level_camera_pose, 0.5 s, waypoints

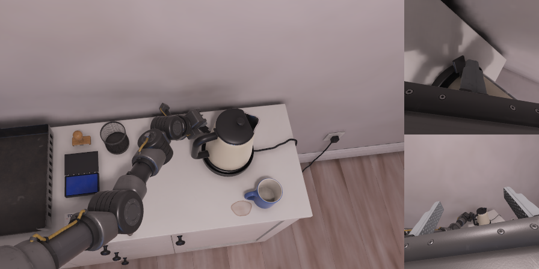R 25 430 -166, 18 7 98, 98 -2 -18, 110. L 53 1150 533, 53 73 43, 67 -67 32, 0. Camera 2021, 4 92 39, 100 -4 0
R506608209518507598598498482110 L513788383553573543567433532000

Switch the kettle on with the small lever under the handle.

L513793383
